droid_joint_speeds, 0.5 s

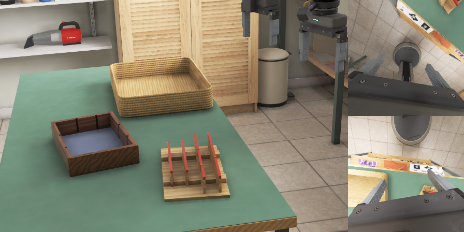R joints 129 27 -95 137 -72 33 -156, 353 -160 1093, 0 0 -100, 0 100 0, 110. L joints 127 18 -96 129 -71 31 -156, 372 107 1087, 0 0 -100, 0 -100 0, 110. Torso joints 705. Base. Camera 1362 1114 1511, -46 -81 -37, -86 51 -4

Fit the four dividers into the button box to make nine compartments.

[-0.01, -0.02, -0.02, -0.04, -0.01, -0.01, -0.03, 0.00, -0.01, 0.02, -0.02, -0.02, -0.01, -0.01, -0.04, 0.00, 0.000, 0.032, 0.001, 0.104]
